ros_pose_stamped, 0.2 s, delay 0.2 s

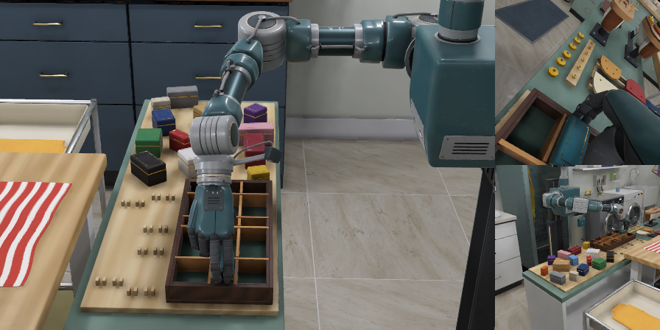R 467 236 867, -2 -1 -100, 1 100 -1, 63, tips 15 6 124, 24 84 125, 7 84 125, -10 43 55, -22 41 51. Base. Camera 411 1326 1647, 1 -88 -47, -100 -2 1
pose: {position: {x: 0.4667, y: 0.2355, z: 0.8665}, orientation: {x: -0.003, y: -1.000, z: 0.004, w: 0.008}}
gripper: {position: 0.0630}
thumb: {thumb_x: 0.0153, thumb_y: 0.0058, thumb_z: 0.1243}
index: {index_x: 0.0242, index_y: 0.0838, index_z: 0.1255}
middle: {middle_x: 0.0066, middle_y: 0.0840, middle_z: 0.1253}
ring: {ring_x: -0.0097, ring_y: 0.0428, ring_z: 0.0554}
little: {little_x: -0.0222, little_y: 0.0414, little_z: 0.0505}
base: {forward: 0.0000, left: 0.0000, turn_left: 0.000}

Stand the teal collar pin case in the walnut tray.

pose: {position: {x: 0.4666, y: 0.2348, z: 0.8727}, orientation: {x: -0.005, y: -1.000, z: 0.004, w: 0.008}}
gripper: {position: 0.0693}
thumb: {thumb_x: 0.0153, thumb_y: 0.0026, thumb_z: 0.1242}
index: {index_x: 0.0242, index_y: 0.0875, index_z: 0.1254}
middle: {middle_x: 0.0066, middle_y: 0.0877, middle_z: 0.1253}
ring: {ring_x: -0.0098, ring_y: 0.0430, ring_z: 0.0553}
little: {little_x: -0.0219, little_y: 0.0414, little_z: 0.0504}
base: {forward: 0.0000, left: 0.0000, turn_left: 0.001}
